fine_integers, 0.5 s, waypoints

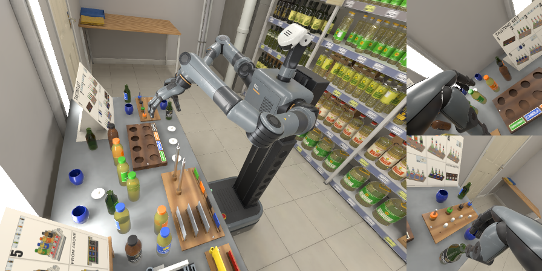R 474 -407 186, -1 0 -100, 43 -90 0, 24, tips 17 27 123, 25 68 124, 6 68 124, -13 40 65. L 598 -29 338, 0 0 -100, -100 0 0, 96, tips 17 13 122, 29 -106 123, 6 -107 125, -18 -107 121. Base. Camera 780 651 815, -38 -67 -64, -92 36 17
47360,-40726,18578,-30645,-6844,99,2402,1738,2729,12264,2542,6777,12428,560,6784,12395,-1312,4007,6546,59793,-2911,33782,-22216,22210,-3,9600,1684,1262,12196,2906,-10597,12349,560,-10689,12459,-1799,-10703,12099,0,0,0

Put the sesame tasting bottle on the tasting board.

46988,-40579,15578,-30923,-5437,87,3230,1666,2235,12350,2544,7091,12407,560,7158,12436,-1309,4040,6569,59779,-2896,33795,-22224,22214,-5,9600,1684,1262,12196,2906,-10597,12349,560,-10689,12459,-1799,-10703,12099,1,0,0
